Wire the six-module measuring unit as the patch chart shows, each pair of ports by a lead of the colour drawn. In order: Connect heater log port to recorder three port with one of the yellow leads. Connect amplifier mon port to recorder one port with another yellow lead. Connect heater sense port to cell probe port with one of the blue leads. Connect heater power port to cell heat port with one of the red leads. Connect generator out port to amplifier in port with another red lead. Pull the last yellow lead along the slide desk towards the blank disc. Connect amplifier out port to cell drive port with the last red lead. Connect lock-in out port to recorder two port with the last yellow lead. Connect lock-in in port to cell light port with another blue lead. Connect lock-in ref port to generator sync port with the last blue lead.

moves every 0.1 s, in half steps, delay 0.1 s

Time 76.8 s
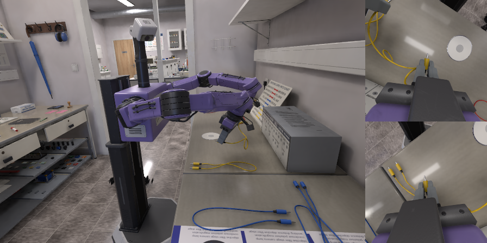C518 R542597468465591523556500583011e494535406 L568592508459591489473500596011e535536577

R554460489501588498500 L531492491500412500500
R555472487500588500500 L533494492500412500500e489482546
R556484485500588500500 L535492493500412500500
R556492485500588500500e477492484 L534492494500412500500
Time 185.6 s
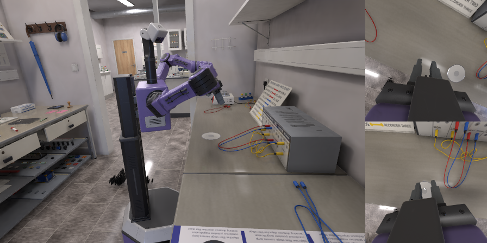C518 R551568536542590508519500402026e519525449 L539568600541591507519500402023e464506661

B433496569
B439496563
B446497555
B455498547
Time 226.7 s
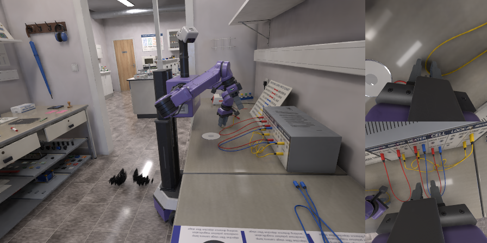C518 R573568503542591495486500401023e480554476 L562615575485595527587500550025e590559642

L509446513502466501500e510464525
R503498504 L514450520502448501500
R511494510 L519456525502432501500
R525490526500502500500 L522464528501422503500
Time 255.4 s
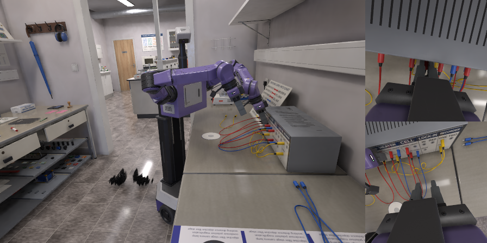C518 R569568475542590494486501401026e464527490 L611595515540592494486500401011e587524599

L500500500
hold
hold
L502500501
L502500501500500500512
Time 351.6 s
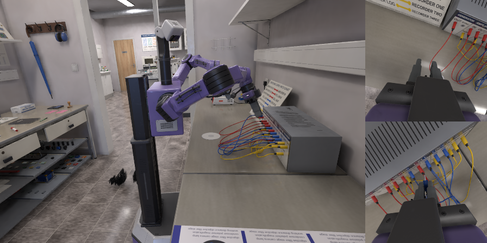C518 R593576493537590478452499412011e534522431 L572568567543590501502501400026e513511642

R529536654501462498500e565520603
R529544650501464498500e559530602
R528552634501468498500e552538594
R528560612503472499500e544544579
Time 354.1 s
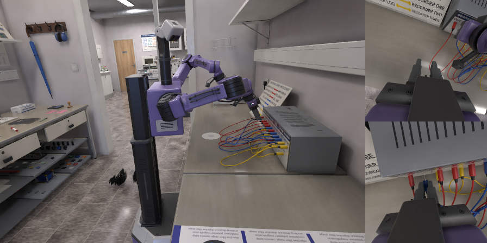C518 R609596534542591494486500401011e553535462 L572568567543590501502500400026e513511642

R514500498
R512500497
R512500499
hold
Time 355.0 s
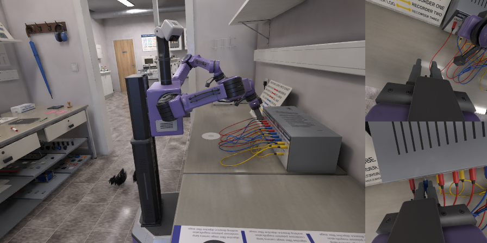C518 R612596534541591494486500401011e553535462 L572568567543590501502500400026e513511642

R512500497
R520500496
R524500496
R524500496
R527500495
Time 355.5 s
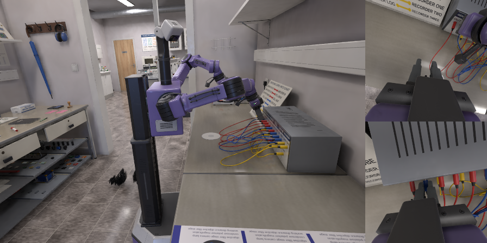C518 R613596534540591494486500401011e553536463 L572568567543590501502500400026e513511642

R527500495
R524500496e503510499
hold
hold
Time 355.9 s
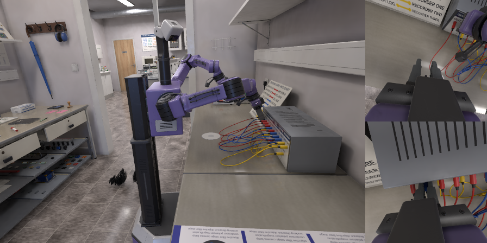C518 R614596534540592494486500401011e554537464 L571567567543590501502500400026e512511642

R520500496
R514500498
R508500497
R501500498
R498500499
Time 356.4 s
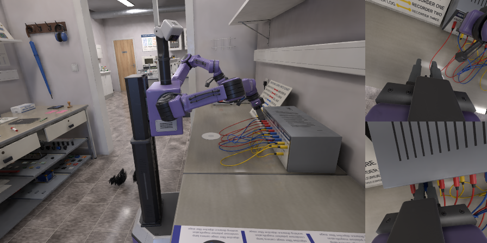C518 R614596534540592494486500401011e554537463 L572568567543590501502500400026e513511642

R496500500
hold
hold
hold
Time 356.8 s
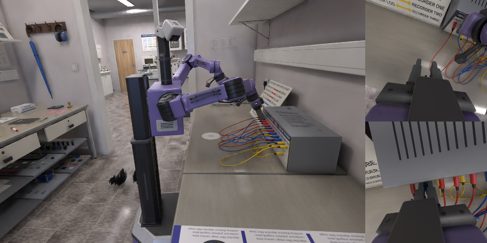C518 R614596534542591494486500401011e553536463 L572568567543590501502500400026e513511642

R498500499
R498500499499500502513
hold
hold
hold
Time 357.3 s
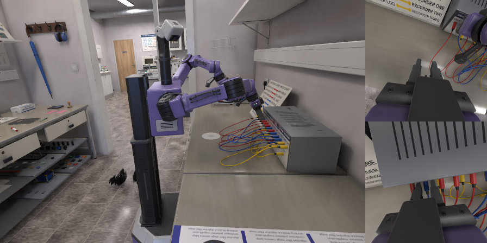C518 R614596534541591494487500401024e553536463 L572568567543590501502500400026e513511642

R500498500
R497494501
R493486501
R485472499
R477456493500500500503
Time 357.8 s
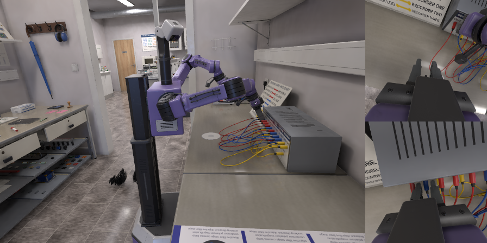C518 R613595534541591494486499401024e553535463 L572568567543590501502500400026e513511642

R460444476500498500500e484470461
R447438458500496500504
R431440433502494501500
R423444411500492500504e451468391
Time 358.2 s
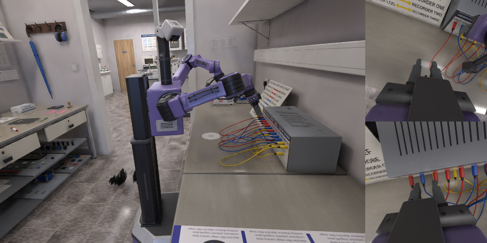C518 R608587531542591494487500401031e551531458 L572568567543590501502500400026e513511642

R415450392500492500500e440478377
R412454384500492500504e429490372
R411456381499490502500e419498374
R410456380499490502504e407506376
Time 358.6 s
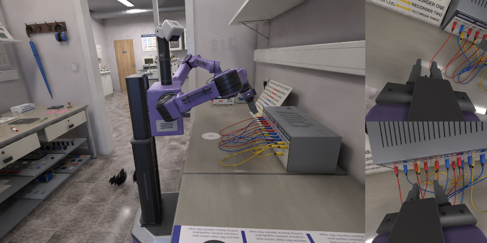C518 R593577512543590497493501400039e538526432 L572568567543590501502500400026e513511642

R410458380499490502500e399518384
R410458383499492502503e393528392
R418462391497492501500
R429468405497492501500
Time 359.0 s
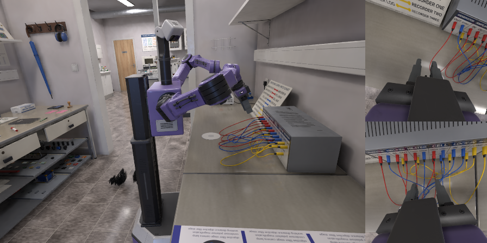C518 R580571495543590500498501400046e525529418 L572568567543590501502500400026e513511642

R446476429
R462482450499496502500
R480490472
hold
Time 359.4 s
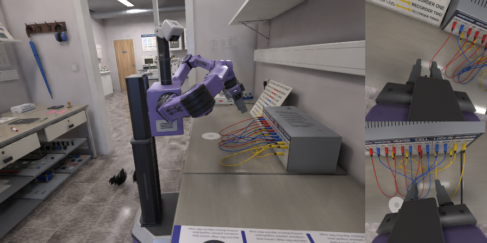C518 R569565481543590501502500400046e510535406 L572568567543590501502500400026e513511642

hold
hold
hold
hold
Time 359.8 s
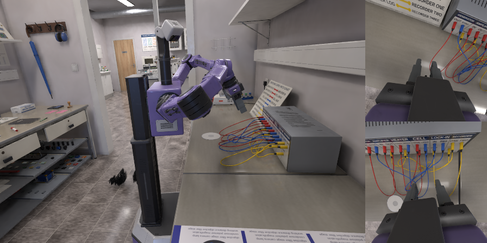C518 R569565480543591501502500400046e510535406 L572568567543590501502500400026e513511642

hold
hold
hold
hold
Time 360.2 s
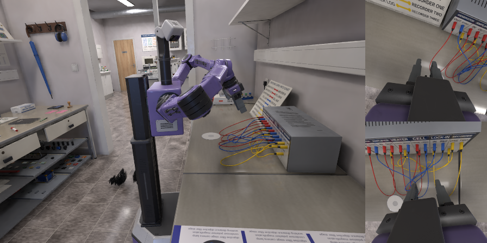C518 R569565480542591501502500400046e510535406 L572568567543590501502500400026e513511642

hold
hold
hold
hold
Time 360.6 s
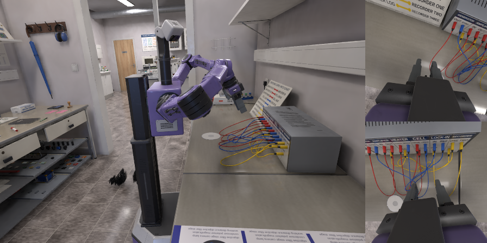C518 R569565480542591501502500400046e510535406 L572568567543590501502500400026e513511642

done
